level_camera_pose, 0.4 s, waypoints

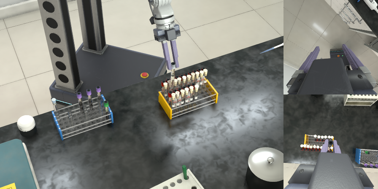R 82 1053 1155, 17 90 -40, -92 0 -40, 16. L 564 1077 1814, 0 100 0, -36 0 -93, 80. Camera 1284, -2 72 69, 100 2 0
R520763539517590460408500460016 L641769703500600500464500407080

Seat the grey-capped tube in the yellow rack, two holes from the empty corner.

R544763541520590461411500455000
